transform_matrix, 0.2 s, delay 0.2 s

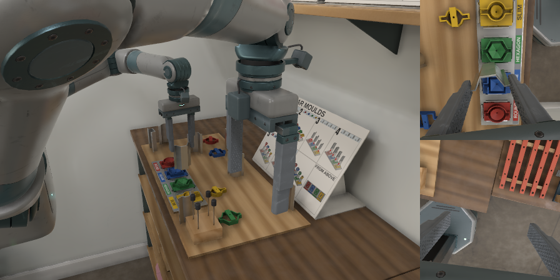R 455 -361 341, 0 0 -100, 0 -100 0, 128. L 533 227 151, 0 1 -100, -100 -4 0, 61. Base. Camera 187 -776 638, 38 83 -41, 91 -42 -2
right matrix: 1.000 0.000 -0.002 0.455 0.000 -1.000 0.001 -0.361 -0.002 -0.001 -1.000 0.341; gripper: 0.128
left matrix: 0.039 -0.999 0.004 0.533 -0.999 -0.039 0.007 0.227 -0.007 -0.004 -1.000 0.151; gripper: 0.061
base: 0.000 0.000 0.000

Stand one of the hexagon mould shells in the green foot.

right matrix: 1.000 0.000 0.000 0.455 0.000 -1.000 0.001 -0.362 0.000 -0.001 -1.000 0.341
left matrix: -0.083 -0.997 -0.003 0.512 -0.997 0.083 0.001 0.186 0.000 0.003 -1.000 0.127; gripper: 0.052
